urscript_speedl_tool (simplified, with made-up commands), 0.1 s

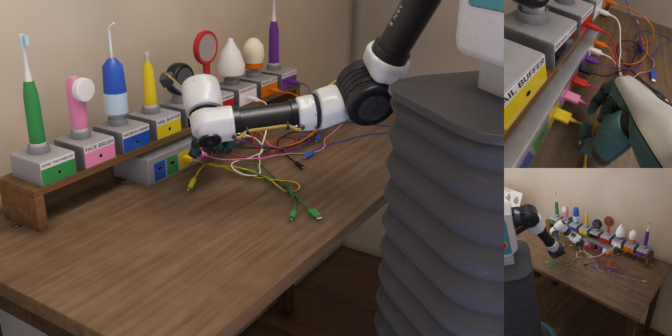R -116 485 1274, -34 91 23, 56 0 83, 6, tips 18 32 107, 18 62 108, 6 43 72, -10 41 64, -22 39 59. Base. Camera 533, 0 38 93, 100 1 0

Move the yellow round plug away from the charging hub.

speedl(in_tool([-0.093, -0.043, -0.085, 0.39, 0.02, -0.86]), a=5)
rq_move(216)
set_thumb([0.001, -0.025, 0.011])
set_index([0.002, 0.013, -0.001])
set_middle([0.000, 0.001, 0.012])
set_ring([0.000, 0.000, 0.000])
set_little([0.000, 0.000, 0.000])
set_base([0.000, 0.000, 0.00])
